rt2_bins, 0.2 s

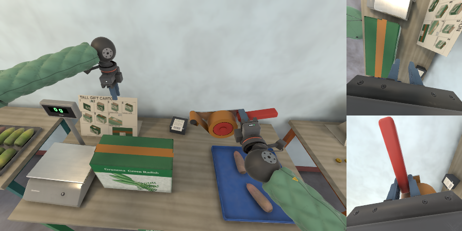R 832 -528 524, 100 0 0, 0 -26 -96, 22. L 969 4 486, 0 0 -100, 100 0 0, 24. Base. Camera 384 -285 915, 74 2 -68, 5 -100 2

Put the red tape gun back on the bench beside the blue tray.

0 128 128 128 128 128 128 255 128 128 128 128 128 128 199 129 128 128
